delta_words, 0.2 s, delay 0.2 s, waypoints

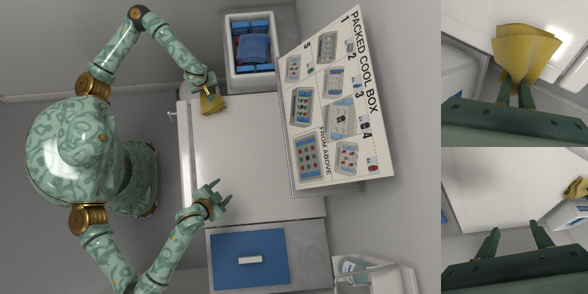R 8 1101 77, 48 73 49, -60 -14 79, 60. L -52 1230 503, 19 98 7, -95 20 -25, 15. Base. Camera 1277, 0 98 21, 100 0 0

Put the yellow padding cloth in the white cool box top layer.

R right 0 tipaway 0 L left 10 down 12 tipnear 3 tipleft 11 close 8 B500500500
